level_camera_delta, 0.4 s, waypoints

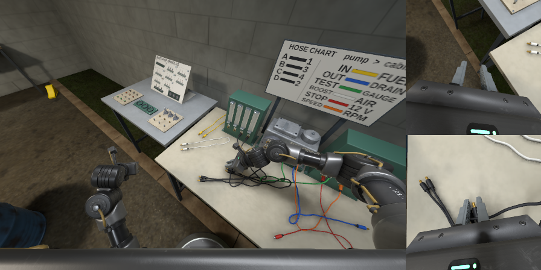R 141 672 382, -49 82 30, 52 0 85, 15. L -342 578 323, -18 77 62, 98 8 18, 31. Base. Head 0 48. Camera 718, 0 74 67, 100 0 0

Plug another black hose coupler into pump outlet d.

R497528502500496500500 L500500500 B500500500
